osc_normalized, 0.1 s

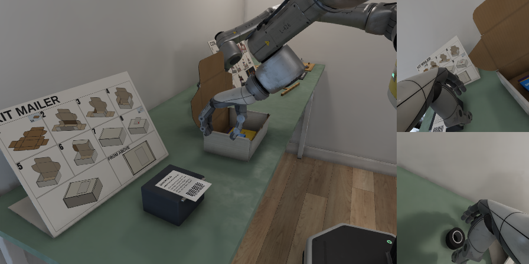R 793 -248 833, 2 -1 -100, 89 -45 2, 77, tips 11 4 134, 24 98 136, 7 97 135, -11 98 131. L 582 296 934, 15 0 -99, -99 -4 -15, 48, tips 13 -18 134, 25 -83 135, 7 -83 135, -12 -84 131. Base. Camera 405 978 1282, 30 -84 -45, -94 -33 0

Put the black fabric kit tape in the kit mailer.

[0.003, 0.002, -0.065, 0.000, 0.000, 0.000, -0.48, 0.000, 0.000, 0.000, 0.000, 0.000, 0.000, 0.000, 0.000, 0.000, 0.000, 0.000, 0.000, 0.000, 0.000, 0.000, 0.000, 0.000, 0.000, 0.07, 0.000, 0.000, 0.000, 0.000, 0.000, 0.000, 0.000, 0.000, 0.000, 0.000, 0.000, 0.000, 0.000, 0.000, 0.000]
